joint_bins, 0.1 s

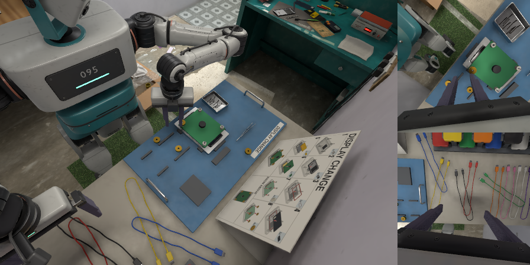R joints 111 46 -88 95 106 -106 51, 460 -241 1058, 0 0 -100, 0 -100 0, 128. L joints 89 49 -75 135 99 -101 -129, 306 170 948, 0 0 -100, 59 81 0, 38. Torso joints 325. Base. Camera 661 -81 1598, -35 39 -85, 65 76 8

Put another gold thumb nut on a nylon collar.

128 128 128 129 128 129 128 255 129 119 121 127 124 134 176 75 129 128 128 128
